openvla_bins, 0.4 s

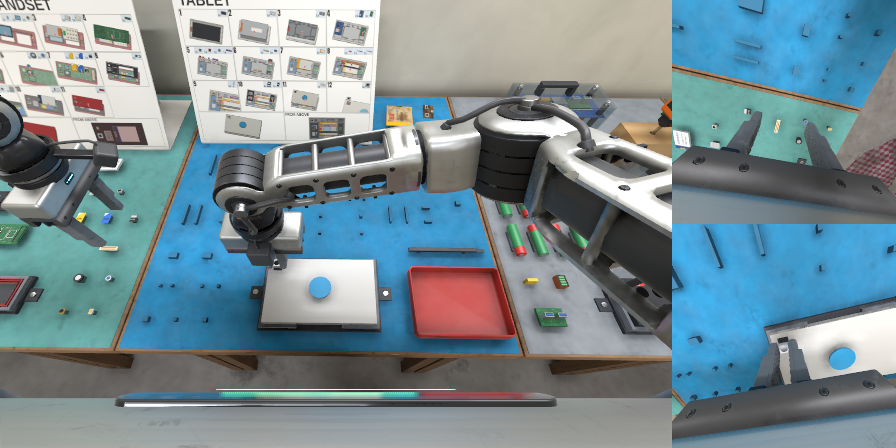R -104 64 514, 0 53 85, 100 1 -1, 14. L -377 -4 482, 0 53 85, -1 85 -53, 60. Base. Head 0 58. Camera 518, 0 -53 -85

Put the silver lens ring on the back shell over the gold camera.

128 132 136 128 128 128 22 128 128 128 128 128 128 139 128 128 128 128 128
